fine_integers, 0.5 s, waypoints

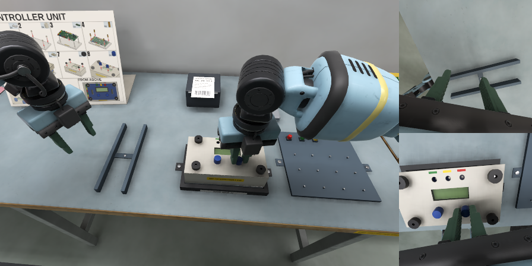R 457 -72 897, 0 0 -100, 16 -99 0, 17. L 471 319 917, -1 0 -100, 88 -48 -1, 55. Base. Head 4 50. Camera 196 5 1292, 64 5 -77, 7 -100 0
45737,-7171,89675,31307,2588,-10,1678,47055,31918,91669,-26985,-15912,127,5518,0,0,0,706,8713

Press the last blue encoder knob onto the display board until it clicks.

45754,-7188,87950,31307,2590,-16,0,47035,31926,91687,-27005,-15882,107,5518,20,13,0,701,8714
